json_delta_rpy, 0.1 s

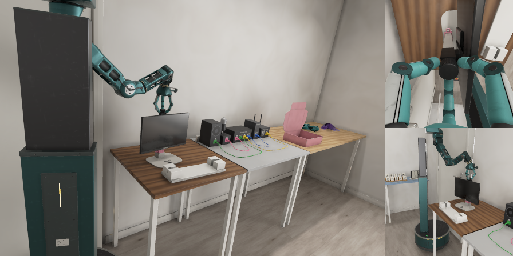R 379 -453 1101, 0 -1 -100, -100 7 0, 37, tips 0 -27 152, 23 13 152, -23 13 152. Base. Camera -1034 -208 1408, 92 -29 -27, -27 -96 11

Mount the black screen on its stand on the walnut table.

{"arm": {"position": {"x": -0.3, "y": -0.2, "z": 0.0}, "rotation": {"roll": -0.1, "pitch": 0.1, "yaw": 11.3}, "thumb": {"thumb_x": 0.0, "thumb_y": 2.1, "thumb_z": 0.5}, "index": {"index_x": -1.1, "index_y": -0.7, "index_z": 0.5}, "middle": {"middle_x": 1.3, "middle_y": -1.1, "middle_z": 0.5}}}
